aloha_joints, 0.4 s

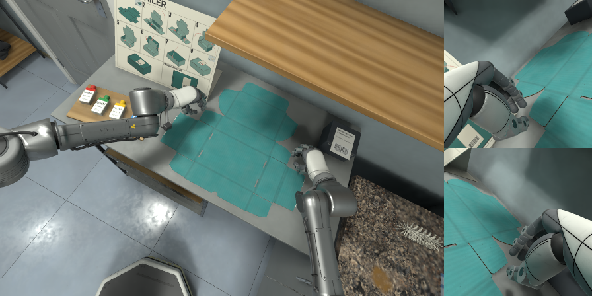R joints 38 49 -29 80 56 -37 3, 817 -390 51, 35 12 -93, 88 30 37, 16, tips 16 34 134, 25 65 135, 6 67 135, -11 67 131. L joints 76 28 -91 58 55 -10 41, 884 18 52, 29 -23 -93, -74 56 -37, 13, tips 16 -35 133, 25 -64 134, 6 -65 135, -11 -67 131. Torso joints 770. Base. Camera 452 -132 738, 41 2 -91, 31 -94 12
[1.322, 0.497, -1.591, 1.017, 0.953, -0.176, 0.719, 0.13, 0.016, -0.035, 0.133, 0.025, -0.064, 0.134, 0.006, -0.065, 0.135, -0.011, -0.067, 0.131, 0.659, 0.863, -0.514, 1.388, 0.983, -0.637, 0.059, 0.15, 0.016, 0.034, 0.134, 0.025, 0.065, 0.135, 0.006, 0.067, 0.135, -0.011, 0.067, 0.131, 0.770, 0.000, 0.000, 0.000]

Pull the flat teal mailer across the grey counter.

[1.312, 0.481, -1.593, 0.990, 0.954, -0.164, 0.710, 0.07, 0.016, -0.035, 0.134, 0.025, -0.067, 0.136, 0.006, -0.067, 0.136, -0.011, -0.067, 0.131, 0.660, 0.851, -0.519, 1.369, 0.981, -0.621, 0.046, 0.14, 0.016, 0.036, 0.134, 0.025, 0.065, 0.135, 0.006, 0.066, 0.135, -0.011, 0.066, 0.131, 0.770, 0.000, 0.000, 0.000]
